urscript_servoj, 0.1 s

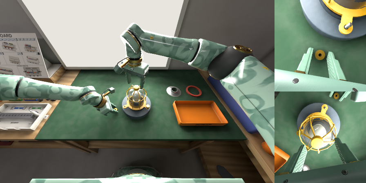R joints 101 8 -85 81 -129 117 -114, 500 9 201, 1 -1 -100, 52 86 0, 64. L joints 101 44 -126 113 -119 38 2, 458 140 17, 19 -39 -90, -91 -42 -1, 33. Torso joints 294. Base. Head 0 49. Camera 162 0 527, 66 0 -75, 0 -100 0
servoj([1.7559, 0.1391, -1.4919, 1.4221, -2.2517, 2.0420, -1.9976]) # right
rq_move(106) # right
servoj([1.7668, 0.7632, -2.2012, 1.9670, -2.0832, 0.6615, 0.0370]) # left
rq_move(180) # left
set_torso([0.294])
set_base([0.000, 0.000, 0.0000])
set_head([-0.0012, 0.8509])

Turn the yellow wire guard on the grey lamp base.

servoj([1.7152, 0.1404, -1.5040, 1.4370, -2.2693, 2.0074, -1.9613]) # right
servoj([1.7670, 0.7634, -2.2012, 1.9677, -2.0840, 0.6619, 0.0377]) # left
set_base([0.000, 0.000, -0.0001])
